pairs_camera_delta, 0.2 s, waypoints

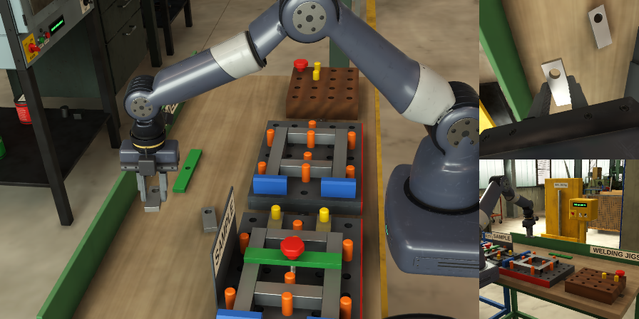R -176 72 1246, 0 84 55, 100 1 -2, 29. Base. Camera 842, -6 -84 -54

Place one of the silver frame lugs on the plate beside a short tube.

position x=+35 y=-26 z=+33 rotation rx=+0.3 ry=+0.9 rz=+0.3 grip=-10 | base forward=+0 left=+0 turn_left=+0.0
